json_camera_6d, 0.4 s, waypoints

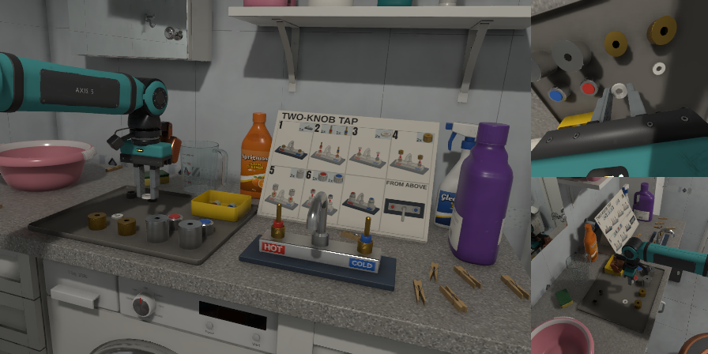R -279 37 968, -4 96 27, -95 -12 30, 26. Camera 381, 4 -96 -26
{"arm": {"position": [-0.279, 0.037, 0.968], "rotation": [-0.320, 0.239, -0.917, -0.947, -0.122, 0.298], "gripper": 0.026}}

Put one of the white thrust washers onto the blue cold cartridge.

{"arm": {"position": [-0.123, -0.006, 0.890], "rotation": [-0.320, 0.237, -0.917, -0.947, -0.123, 0.298], "gripper": 0.018}}
